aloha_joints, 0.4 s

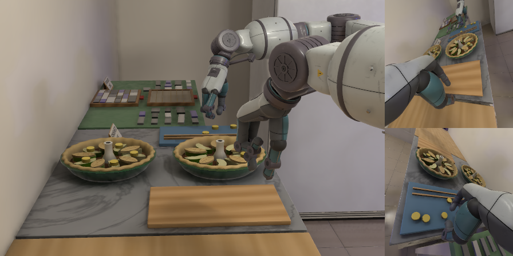R joints 134 85 -102 101 117 -60 -50, 653 -488 49, 0 0 -100, 54 84 0, 17, tips 24 32 133, 25 85 135, 9 54 93. L joints 145 66 -104 121 103 -52 -7, 637 180 146, 0 0 -100, -49 87 0, 14, tips 21 -34 153, 23 -83 155, 8 -54 93. Torso joints 291. Camera 825 1078 513, -6 -95 -30, -100 6 0
[2.536, 1.144, -1.812, 2.121, 1.806, -0.916, -0.125, 0.12, 0.021, -0.034, 0.153, 0.023, -0.083, 0.155, 0.008, -0.054, 0.093, 2.335, 1.476, -1.781, 1.760, 2.048, -1.044, -0.869, 0.15, 0.024, 0.032, 0.133, 0.025, 0.085, 0.135, 0.009, 0.054, 0.093, 0.291]

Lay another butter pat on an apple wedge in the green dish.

[2.536, 1.143, -1.813, 2.120, 1.806, -0.916, -0.125, 0.12, 0.021, -0.034, 0.153, 0.023, -0.083, 0.155, 0.008, -0.054, 0.093, 2.316, 1.470, -1.786, 1.765, 2.041, -1.020, -0.870, 0.15, 0.024, 0.032, 0.133, 0.025, 0.085, 0.135, 0.009, 0.055, 0.093, 0.291]
